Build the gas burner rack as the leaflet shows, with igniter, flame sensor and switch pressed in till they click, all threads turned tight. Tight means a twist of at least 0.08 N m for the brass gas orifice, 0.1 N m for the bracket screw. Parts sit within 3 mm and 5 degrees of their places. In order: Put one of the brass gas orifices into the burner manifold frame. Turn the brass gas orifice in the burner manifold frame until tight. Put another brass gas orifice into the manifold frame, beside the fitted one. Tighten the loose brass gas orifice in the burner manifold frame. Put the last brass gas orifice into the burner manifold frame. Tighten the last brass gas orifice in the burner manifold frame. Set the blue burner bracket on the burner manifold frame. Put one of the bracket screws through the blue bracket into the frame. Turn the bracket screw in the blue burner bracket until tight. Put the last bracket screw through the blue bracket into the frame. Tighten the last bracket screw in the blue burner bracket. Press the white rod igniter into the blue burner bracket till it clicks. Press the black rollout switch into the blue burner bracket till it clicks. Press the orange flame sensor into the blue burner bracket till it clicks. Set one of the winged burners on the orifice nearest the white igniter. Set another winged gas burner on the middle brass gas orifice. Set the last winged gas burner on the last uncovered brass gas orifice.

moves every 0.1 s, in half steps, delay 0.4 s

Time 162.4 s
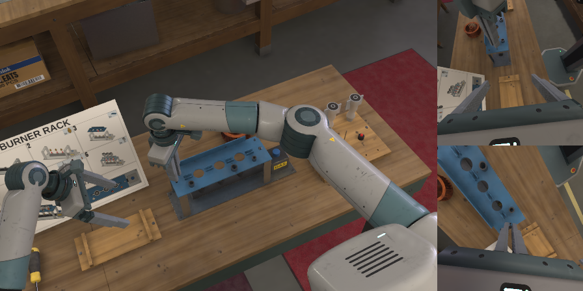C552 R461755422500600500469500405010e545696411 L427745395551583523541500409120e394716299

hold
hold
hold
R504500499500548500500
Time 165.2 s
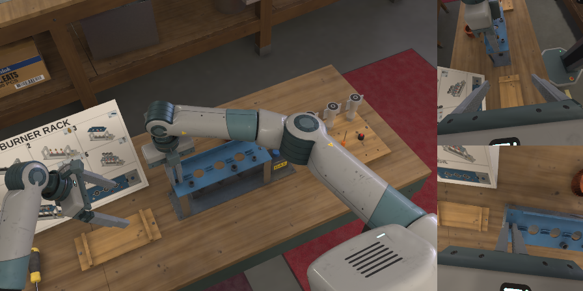C552 R460761423500600500595500532010e545702411 L427745395551583523541500409120e394716299

R504500497498650500500
R504500497498650500500
R504500497498618500500
R504500499500572500500
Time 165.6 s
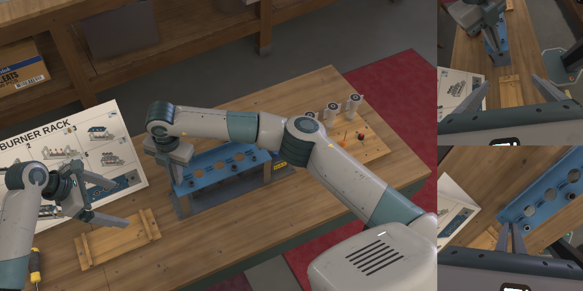C552 R460761423500600500586501450010e545704411 L427745395551583523541500409120e394715299

hold
hold
hold
hold
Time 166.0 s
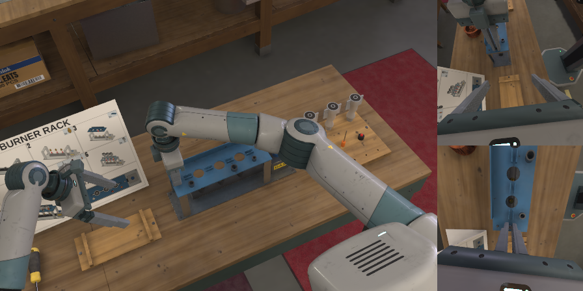C552 R461761423500600500528500404010e545706410 L427745395551583523541500409120e394715299

R504500499500500500510
R504500497500500500506
R504500497500486500500
R504498497500444500500e500466502
